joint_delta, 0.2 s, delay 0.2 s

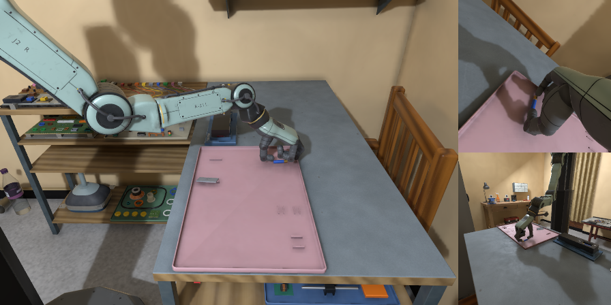R joints -14 28 62 -20 -57 34, 756 123 809, 1 0 -100, 97 -24 1, 22, tips 22 27 129, 22 85 130, 8 52 83, -13 49 74. Torso joints 702. Camera 433 -659 1359, 17 84 -52, 98 -22 -3

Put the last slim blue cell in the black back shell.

R492490559529464446496t500502499i500497499m500500498r500500498
